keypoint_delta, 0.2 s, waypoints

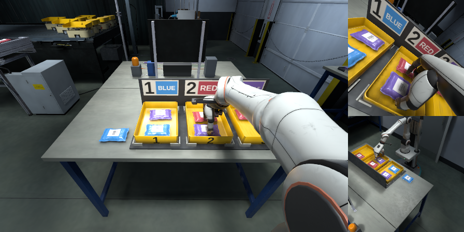R 167 488 570, 1 100 0, 2 0 100, 62, tips 21 9 176, 21 124 178, 9 62 105, -14 57 94, -30 55 85. Base. Head 0 38. Camera 568, 0 61 79, 100 0 0

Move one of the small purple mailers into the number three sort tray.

R500524501502499495497499504t500498500i500502500m500500500r500500500l500500500 B500500500 E500501
